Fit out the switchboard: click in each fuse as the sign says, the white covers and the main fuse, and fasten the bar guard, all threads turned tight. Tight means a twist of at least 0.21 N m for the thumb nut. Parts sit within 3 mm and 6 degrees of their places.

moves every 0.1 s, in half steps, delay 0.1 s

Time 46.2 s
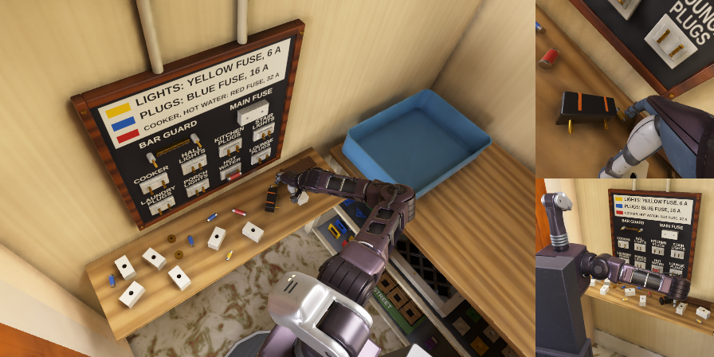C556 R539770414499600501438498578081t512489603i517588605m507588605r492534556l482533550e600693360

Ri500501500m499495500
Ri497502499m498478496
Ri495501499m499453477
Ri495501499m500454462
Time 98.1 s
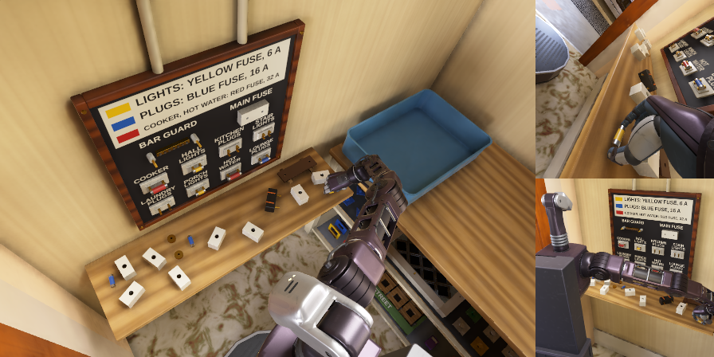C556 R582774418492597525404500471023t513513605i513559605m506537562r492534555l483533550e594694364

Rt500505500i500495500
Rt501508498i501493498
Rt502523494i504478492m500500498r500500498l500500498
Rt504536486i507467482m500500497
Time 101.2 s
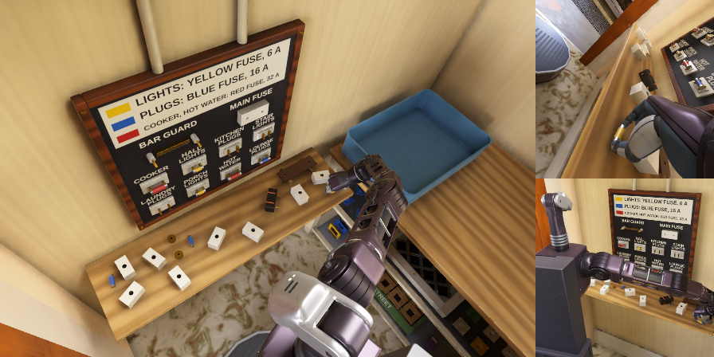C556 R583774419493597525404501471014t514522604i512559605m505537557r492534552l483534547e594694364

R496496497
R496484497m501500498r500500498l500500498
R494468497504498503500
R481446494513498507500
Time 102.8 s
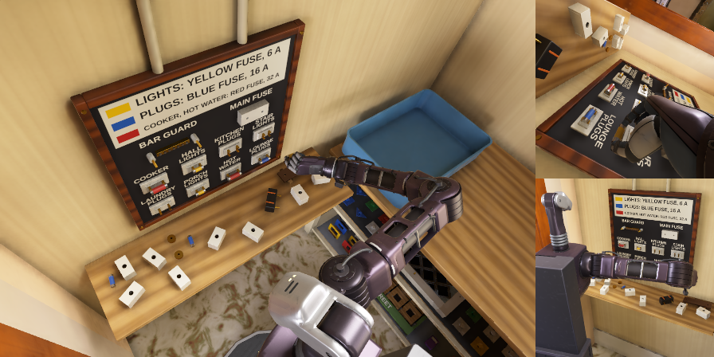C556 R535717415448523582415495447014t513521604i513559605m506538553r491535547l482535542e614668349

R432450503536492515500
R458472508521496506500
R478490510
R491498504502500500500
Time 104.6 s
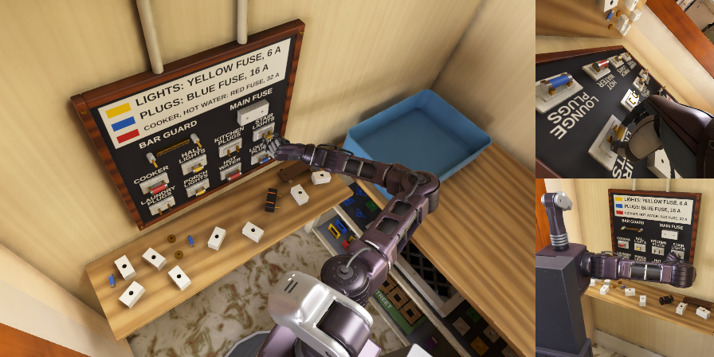C556 R520707422442500582418503442014t513521604i513559605m506538553r491535547l482535542e606675358

R489500512
R487500514
R487500514
R489500514
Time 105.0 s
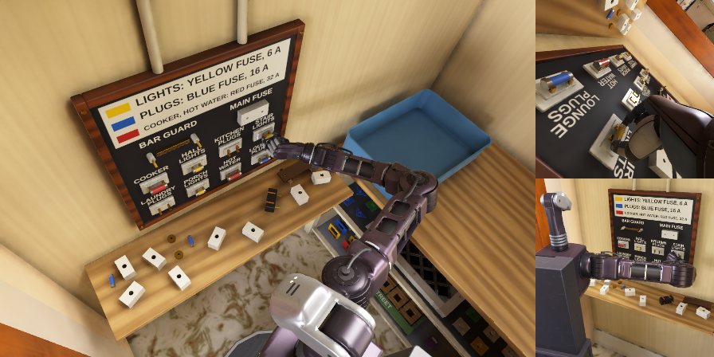C556 R519707423442500582418503442014t513522604i513559605m506538553r491535547l482535542e605676359

hold
hold
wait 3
R493500505t502520494i503478493
R494500501t500501500i500499500
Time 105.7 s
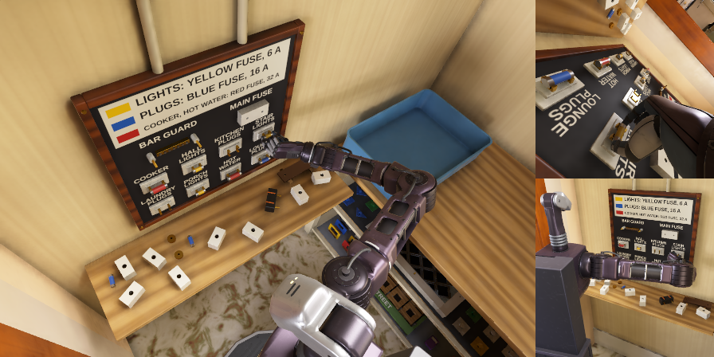C556 R519707424442500582418503442014t513522604i513560605m506538553r491535547l482535542e604676359

R496500497t500498500i500502500
R499500494t500497500i500504500
R504500489t500488499i500510500m500499502r500500501l500500501
R510500480t500477499i500520500m500499506l500498504
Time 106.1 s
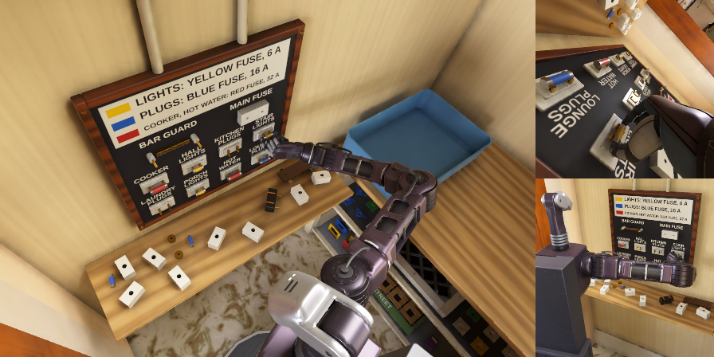C556 R519707423442500582418503442020t513518604i513563605m506538553r491535547l482535542e605675359

R514502468494500501500t500480500i500514500m500498506r500499505l500499503
R514504462487498502500t500490500m500499506r500499504l501498505
R508508461475496501500m500500504l500500503
R499514463465494501500r500500502
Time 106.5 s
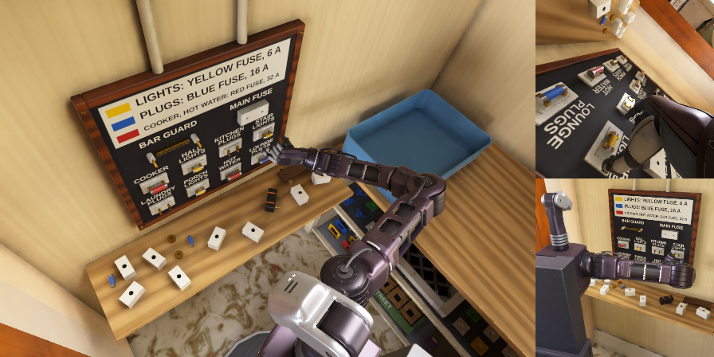C556 R522708417442505581419498442046t513499604i513578605m506536560r492534552l482533547e609674355

R488518467453492503500t499501500m500501502r500500502l500500501
R483522472444492503500l501499502
R479526473440492503500r500500502
R479526473440490503500
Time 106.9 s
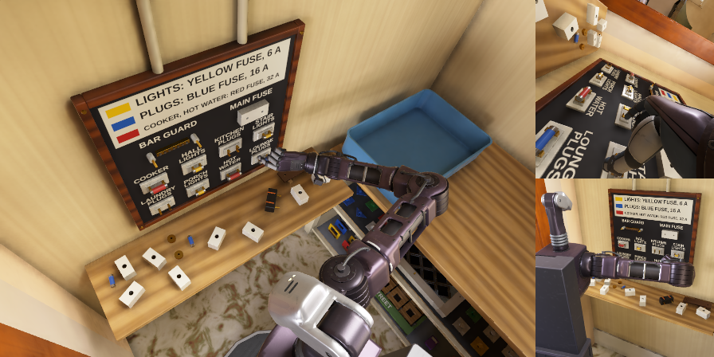C556 R520713411438531572422476442045t512500604i513578605m506537562r492534554l482533549e609672355

R479526473440492505500
R480526476440494505500r500500501
R478524475440496503500
R478524477440498503500
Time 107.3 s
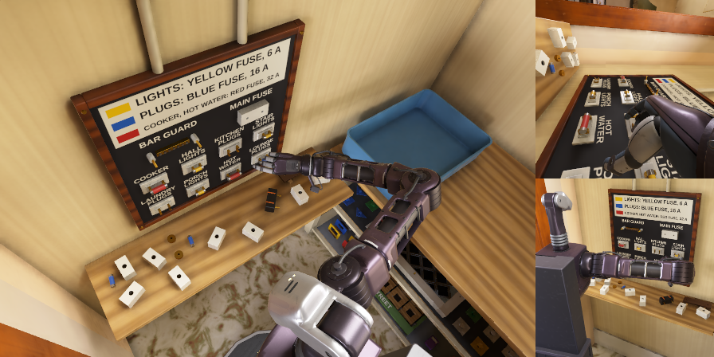C556 R516720405433555550426451454045t512500604i513578605m506537562r492534555l482532550e606672358

R478524479441502501500
R477524481441506499500
R477524481442508497500
R479522484444512495500
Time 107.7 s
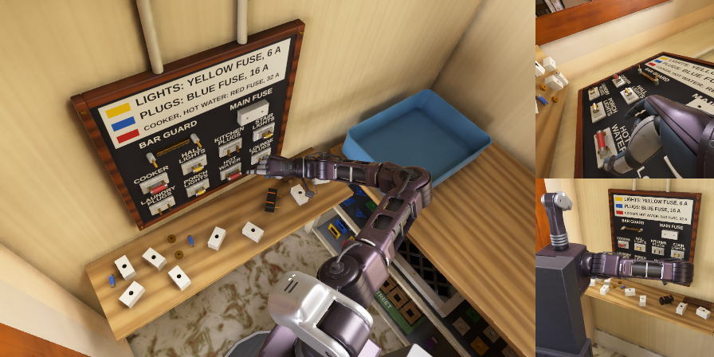C556 R511725400433571524425437480045t512500604i513578605m506537562r492534555l482532550e603675361

R477522483445514491500
R474524485445516489500
R471526484447518488500
R467528481450522486500
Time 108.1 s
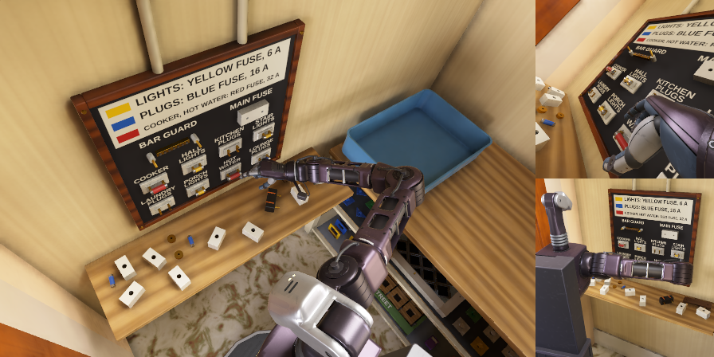C556 R506731396439579500421440513045t512500604i513578605m506537562r492534555l482532550e600678363

R462530476454526487500
R458534474458530486500
R451540470460532484500
R445542467464534485500
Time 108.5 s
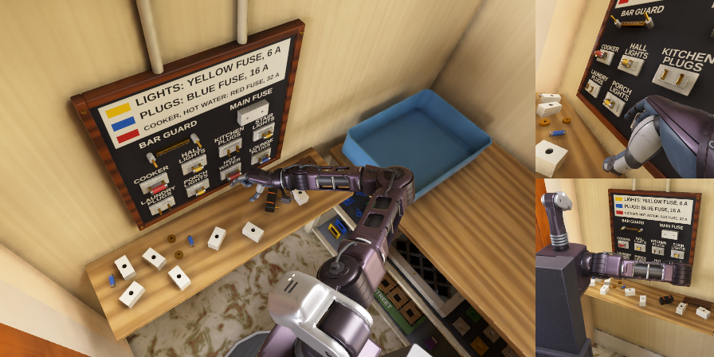C556 R499738391446583484422457545045t512500604i513578605m506537562r492534555l482532550e596682365

R438546461468534486500
R433552454471536484500
R428556449472536484500
R423560446477538483500e417556520
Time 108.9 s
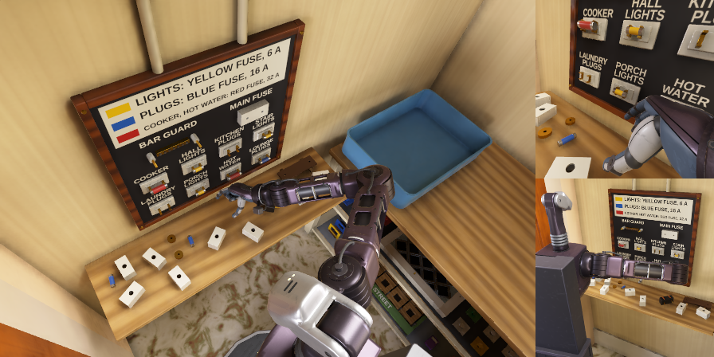C556 R486748383450584478433479571045t512500604i513578605m506537562r492534555l482532550e586688370

R420564442481540484500e401562515
R418564441483540484500
R432560450488532488500
R454550466494522491500
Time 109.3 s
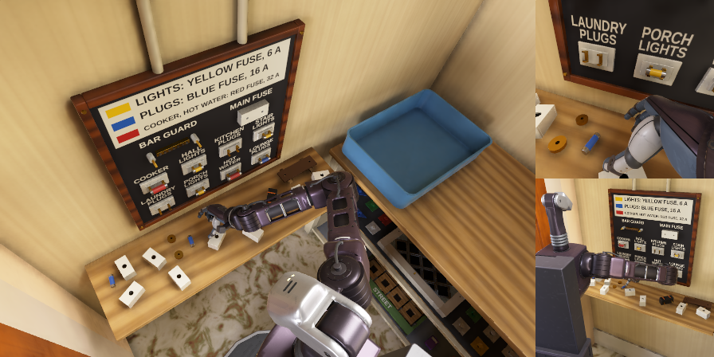C556 R469762371453585478454497589045t512500604i513578605m506537562r492534555l482532550e566701373

R477534483497512495500
R493520493498504498500
R500508498
hold
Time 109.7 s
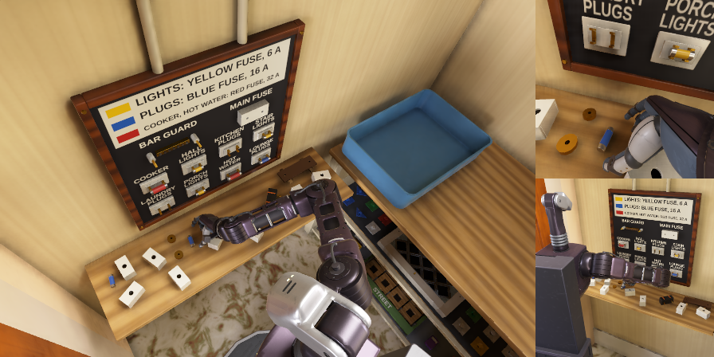C556 R465768368454587480460500592045t512500604i513578605m506537562r492534555l482532550e557708371

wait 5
R502498498
hold
hold
hold
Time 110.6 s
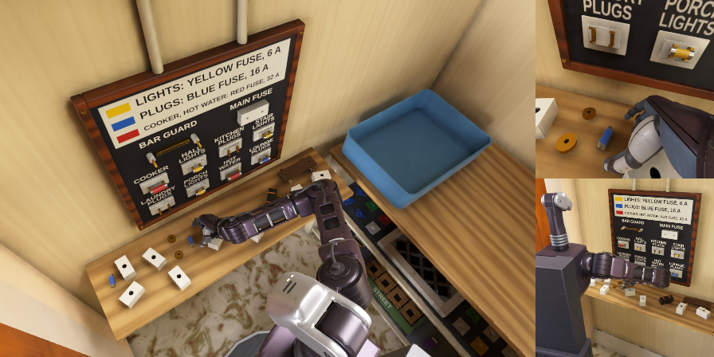C556 R465768368454587480460500592045t512500604i513578605m506537562r492534555l482532550e557708371

R495504495t500506500i499495500
R489508492
R483514491502498500500i499495500
R482518488t500504500i500495500
R485518491t500504500i500495500
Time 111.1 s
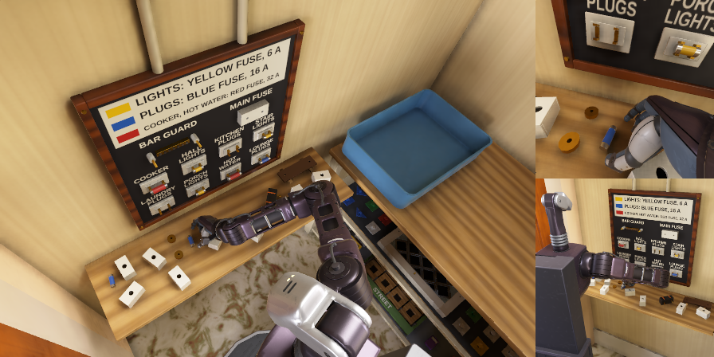C556 R464770367454587480460500591037t512505604i512574605m506537562r492534555l482532550e555710371

R489516494t500504500i500495500
R493512495t500504500i500495500
R495508495t500504500i500495500
Rt500504500i500495500
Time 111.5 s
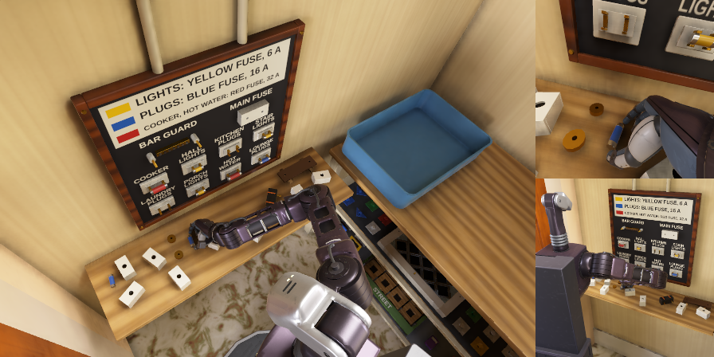C556 R461774366454587480459500591030t512510604i512568605m506537562r492534555l482532550e552713369

Rt500504500i500495500
Rt500504500i500495500
Rt501500500i500499500
Rt501515498i502485497m500500499r500500499l500500499
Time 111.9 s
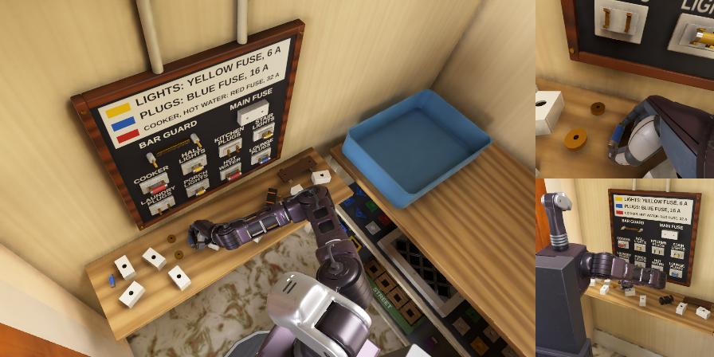C556 R461774366454587480459500591025t512513604i512563605m506537562r492534555l482532550e552713369

Rt503530492i505471490m500500497r500500497l500500498
Rt504540484i506462482l501500498
Rm500500497l501500498
Rt507539484i500462481m500500497r500500498l501501498
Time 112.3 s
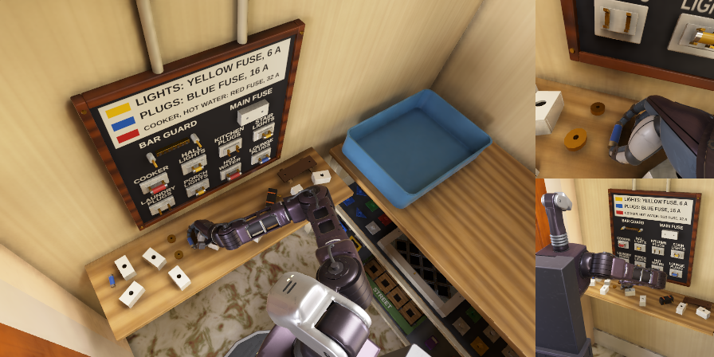C556 R461774366454587480459500591021t511515604i519561606m506537560r492534553l482533548e552713369

Rr500500498
Rm500500497r500500498l500500498
R500494498
R500480498m500500498r500500498l500500498
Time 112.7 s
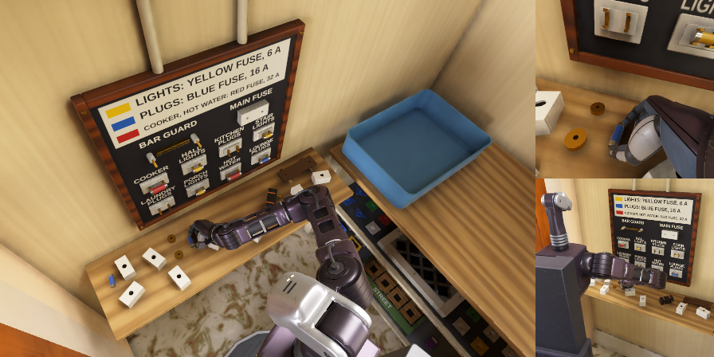C556 R461774366454587480459500591021t513516604i513561605m506537557r492534551l483533546e552713369

R504462501506496499500m500500498r500500498
R512450502517492497500e513470515
R521446508529486498500e521466516
R530450512542482496500m500501498r500501499l500501499
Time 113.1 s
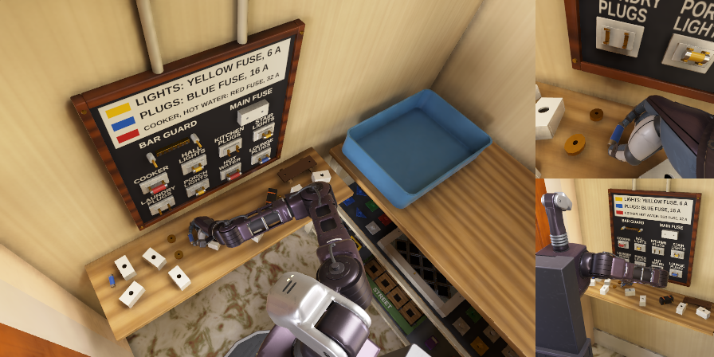C556 R462768367455588483457495590021t514516604i513561605m506537554r492534549l482533544e554709371

R538454516550478493500
R542454516554476492500
R541454518557476491500
R541454518557476491500r499501499l500501499
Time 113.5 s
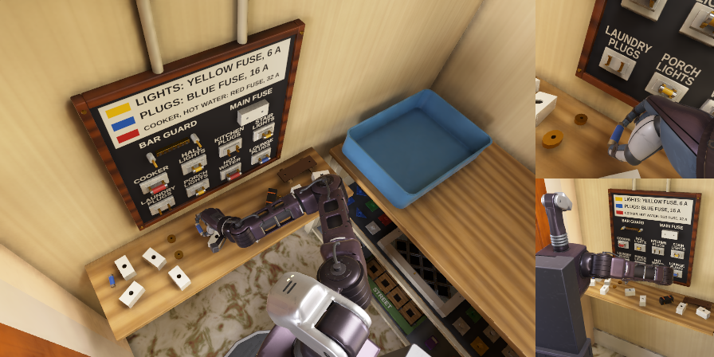C556 R470758371460591508443469576022t514516604i513561605m506538552r492535548l482534544e561704373

R541452520559476491500
R541452520559476491500e547466501
R539452520557476489500
R539450522558476487500
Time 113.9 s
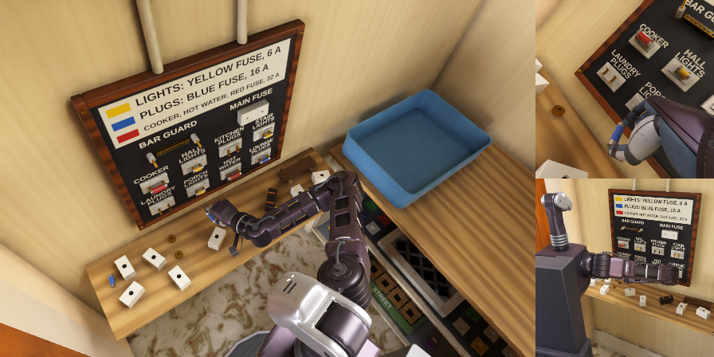C556 R479748376462584538430447547022t514516604i513561605m506538552r491536547l482535543e570698373

R537450521558478487500
R534448523558478487500
R532448523556478486500
R532448525556478484500
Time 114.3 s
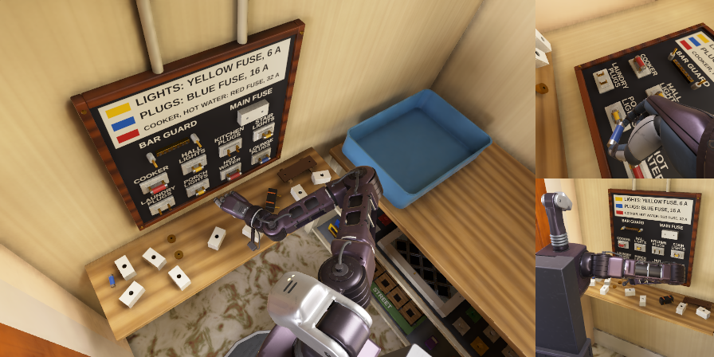C556 R486737382461566564419442511022t514516604i513561605m506538552r491536547l482535543e581691372

R530446524558480483500
R528448526558480483500
R525448527556480482500
R525448527556480482500
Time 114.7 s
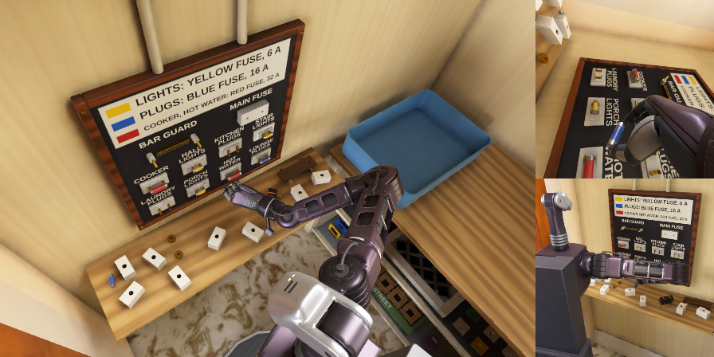C556 R493725388456541580414455476022t514516604i513561605m506538552r491536547l482535543e591685368

R523450527557482481500
R523450527557482481500
R517454528550482483500t503539483
R509464526542486486500
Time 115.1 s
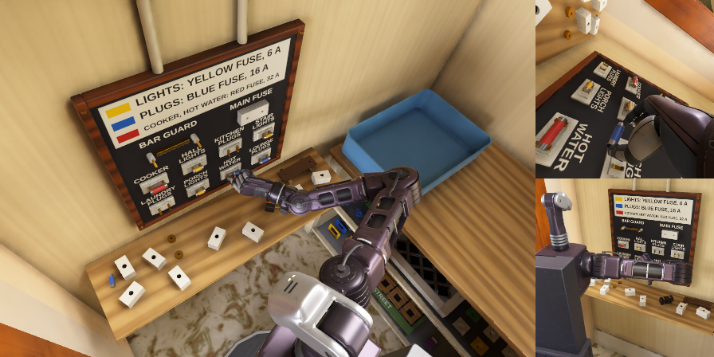C556 R498713394449514585415483451022t514516604i513561605m506538552r491536547l482535543e599679363

R502478523526492491500
R495488517513496496500
R492496511
R493500503500500500500
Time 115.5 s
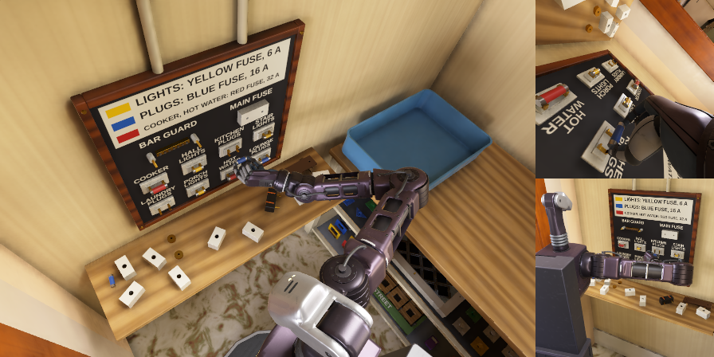C556 R499708399443500582418500443021t513516604i513561605m506538552r491536547l482535543e601677362

hold
hold
hold
hold
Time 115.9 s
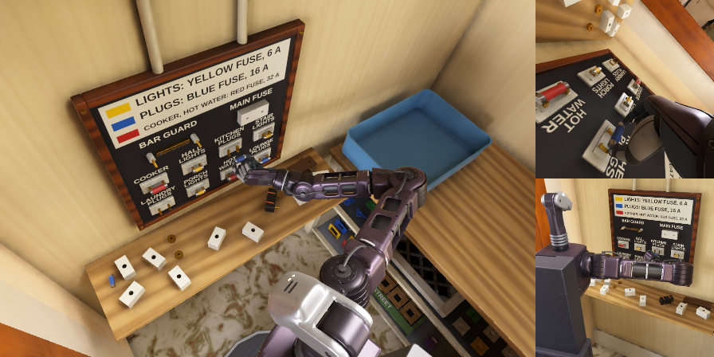C556 R498708400443500582418500443021t513516604i513562605m506538552r491536547l482535543e601678362

hold
hold
R496498497
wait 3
R494498501
R489498506500502498500
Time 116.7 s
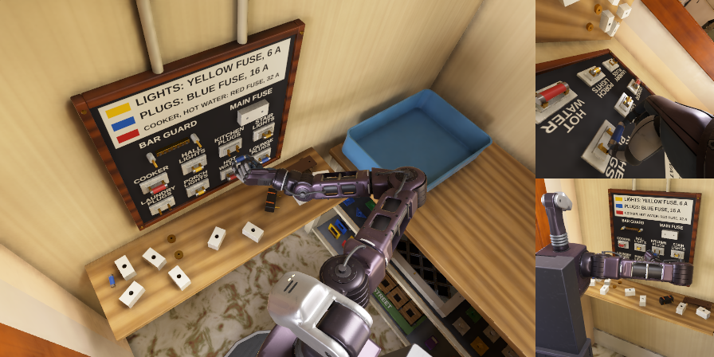C556 R498708400443500582418500443021t513516604i513562605m506538552r491536547l482535543e601678362

R486496511
R483494515500502498500
R485496515
R488498512502502500500
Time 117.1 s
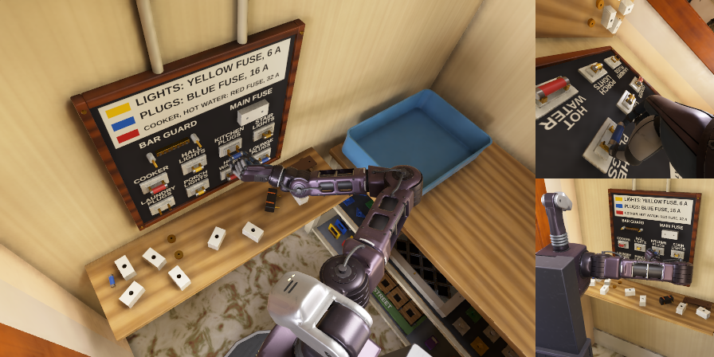C556 R495707403444500583417501444021t513516604i513562605m506538552r491536547l482535543e599678364

R490498510
R490498510
R489498512
R489500516
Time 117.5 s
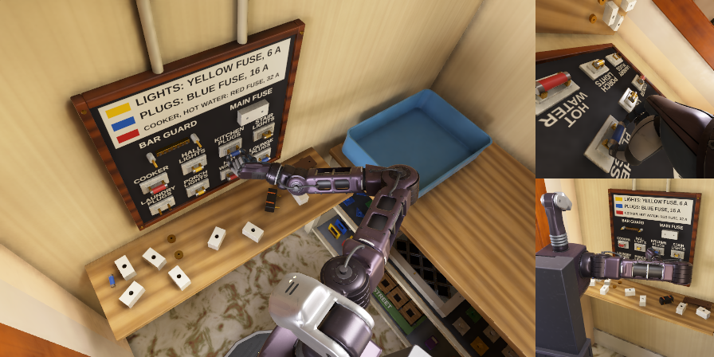C556 R494707405445500583417501445021t513516604i513562605m506538552r491536547l482535543e597679365

R487500516
R487500516
R487500516
hold
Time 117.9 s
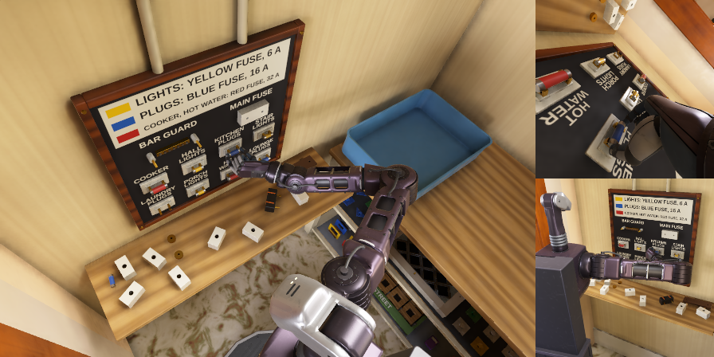C556 R493707406445500583417501445021t513517604i513562605m506538552r491536547l482535543e596680365

hold
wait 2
R493500507t501520495i503478494
R496500501t500501500i500499500
R498500500t500498500i500502500
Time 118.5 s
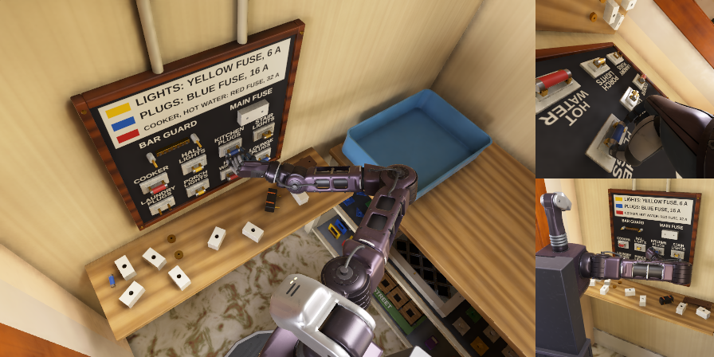C556 R493707406444500583417501444022t513516604i513562605m506538552r491536547l482535543e596680366

R501500496t500497500i500505500
R505500487t500489499i500510500m500499502r500500501l500500501
R510498478t500489500i500512500m500499505r500499504l501498503
R516498469t500494500i500506500r500499503l500499503
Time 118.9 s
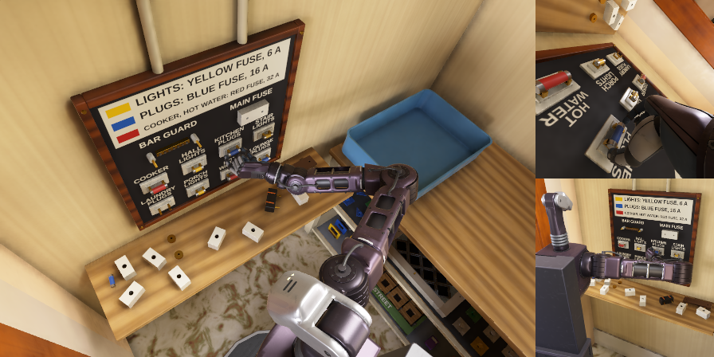C556 R494707405445500583417501445032t513509604i513570605m506537553r491535548l482535543e597679365

R521498465i500499500m500500505r500499505l501498505
R516500471t500502500i500497500m500500505
R510498482t500502500m500500505r500499504l501499503
R502500490
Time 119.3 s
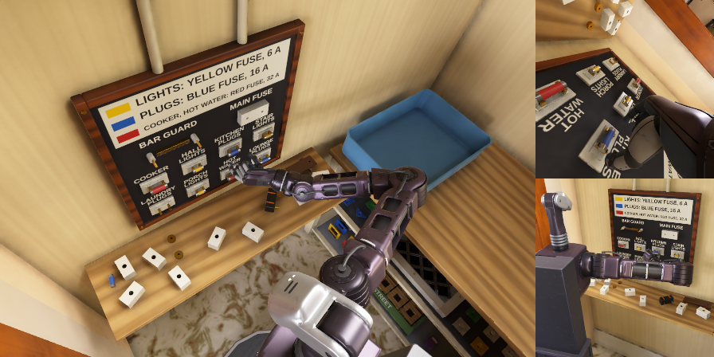C556 R498707399445500583417501445036t513506604i513572605m506537560r491534553l482533548e601677362

Rr500500502l500500501
R498500498l500500501
hold
hold
R484506489496502499500t500512500i500488500
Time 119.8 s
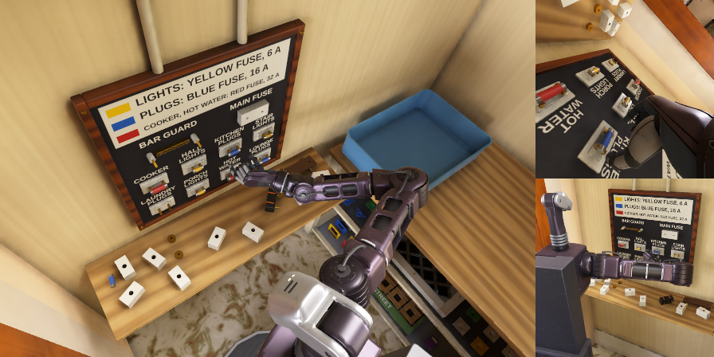C556 R499707398445500583417501445035t513507604i513572605m506537562r491534555l482533550e601677362

R466516475494504499500
R439532458490506500500t500512500i500489500
R417548443484508499500t501510499i501491499m500500499r500500499e417540547
R405556435482510497500t500501500i500498500m499500500r501500500e394546551
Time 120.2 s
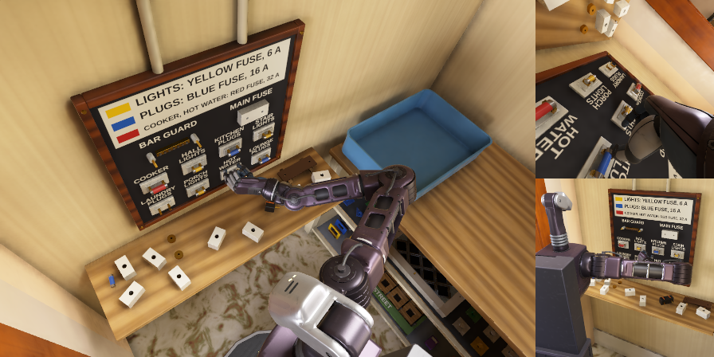C556 R490712392448505585415497448017t513519604i513560605m506537562r491534555l482533550e596680365

R402556430483510493500t500506499i501491498e383544546
R406556431484510489500t502519494i503479493m500500498r500500498l500501498
R406552431484508487500t500499500i500502500m500500501r499500500l501500500
R406552431482506486500m500500501l500500501
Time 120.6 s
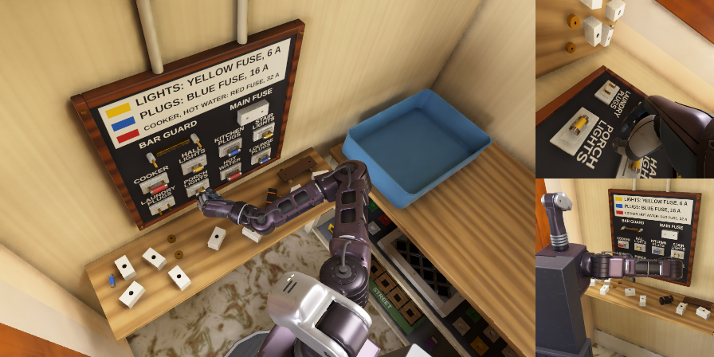C556 R470724379454518587411497454000t514530602i515545602m505537561r492534554l482533549e572690375

R404550430481506484500i498514504l500500501e366536496
R404548430481504482500r500500501e368526487
R404548430480502480500e372518477
R406548431476502479500
